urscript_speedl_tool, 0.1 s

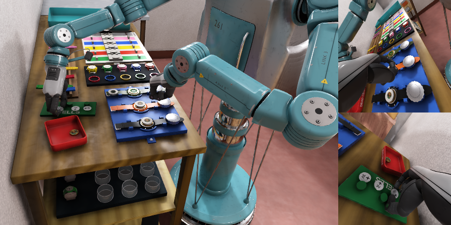R -282 493 658, 0 100 0, -3 0 -100, 10, tips 18 28 106, 18 63 108, 7 43 73. L 22 440 653, 1 100 -1, 66 -2 -75, 0, tips 33 -78 94, 29 -110 121, 5 -40 64. Base. Camera 1297, 6 57 82, 99 -11 0

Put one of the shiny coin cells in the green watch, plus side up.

speedl(in_tool([0.000, 0.000, -0.005, 0.00, 0.00, 0.00]), a=5) # right
rq_move(255) # right
set_thumb([0.001, 0.012, -0.003]) # right
set_index([0.000, 0.000, 0.000]) # right
set_middle([0.000, 0.000, -0.015]) # right
speedl(in_tool([0.000, 0.000, 0.000, 0.00, 0.00, 0.00]), a=5) # left
rq_move(255) # left
set_thumb([0.000, 0.000, 0.000]) # left
set_index([0.000, 0.000, 0.000]) # left
set_middle([0.000, 0.000, 0.000]) # left
set_base([0.000, 0.000, 0.00])
